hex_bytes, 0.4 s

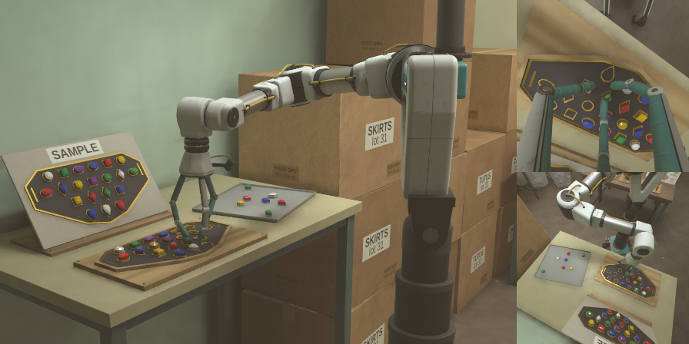R -148 524 1565, -1 100 0, -58 -1 -81, 34, tips 0 -23 200, 19 11 200, -21 15 203. Base. Camera 569, 0 23 97, 100 0 0

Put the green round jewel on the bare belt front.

5F233C79180880C773CFD80080080080080080081E7CE7D58057FF800
